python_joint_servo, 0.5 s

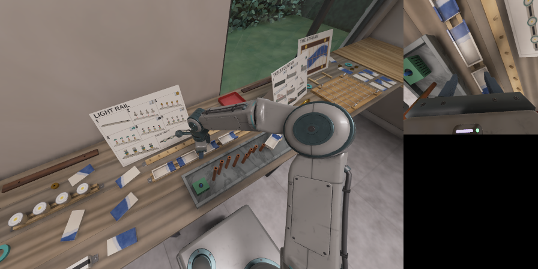R joints -49 49 48 99 -44 54 -42, 128 525 89, 0 -1 -100, 38 92 -1, 63. Torso joints 516. Base. Head 60 54. Camera -41 214 718, 29 51 -81, 87 -50 0
arm.servo_j([-0.864, 0.850, 0.844, 1.722, -0.769, 0.949, -0.728])
arm.gripper.move(0.063)
torso.move(0.516)
base.move(0.000, 0.000, 0.000)
head.move(1.051, 0.949)

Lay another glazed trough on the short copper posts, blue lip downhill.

arm.servo_j([-0.971, 0.940, 0.886, 1.666, -0.857, 0.984, -0.966])
